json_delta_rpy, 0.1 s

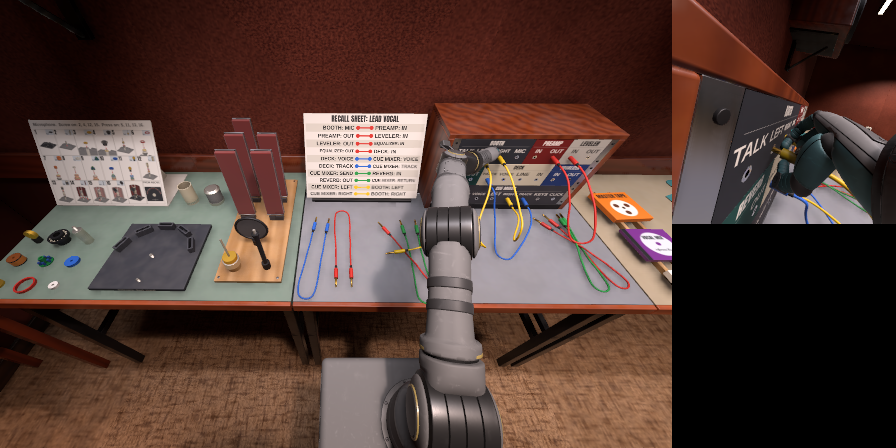R 708 -302 221, 60 -38 -71, 2 -87 49, 6, tips 8 25 89, 16 49 91, 5 38 52. Base. Head 0 49. Camera 18 158 709, 66 0 -75, 0 -100 0

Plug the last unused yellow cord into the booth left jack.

{"arm": {"position": {"x": -6.5, "y": 0.1, "z": -0.1}, "grip": 0.20, "thumb": {"thumb_x": 2.2, "thumb_y": 1.1, "thumb_z": 0.0}, "index": {"index_x": 0.0, "index_y": 1.6, "index_z": 0.0}, "middle": {"middle_x": 0.0, "middle_y": -1.0, "middle_z": 5.0}}}
